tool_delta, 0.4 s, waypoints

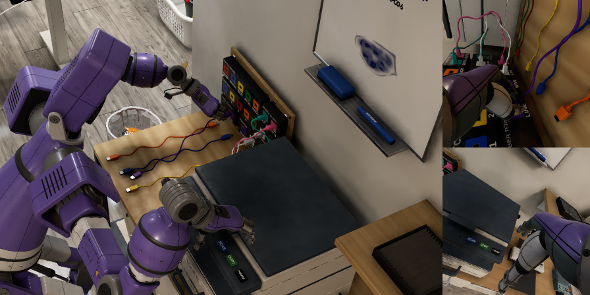R 54 1216 917, 0 100 0, 92 0 38, 96, tips 15 -12 123, 21 106 124, 4 106 125, -13 107 122. L 72 1589 1741, 62 71 33, -47 0 88, 1, tips 15 -37 124, 16 -61 125, 7 -44 63, -10 -43 56. Base. Camera 1675, 3 71 70, 100 -4 0

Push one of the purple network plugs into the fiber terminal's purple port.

L497500502500500500499t503471487i505530486m500500500r500500500
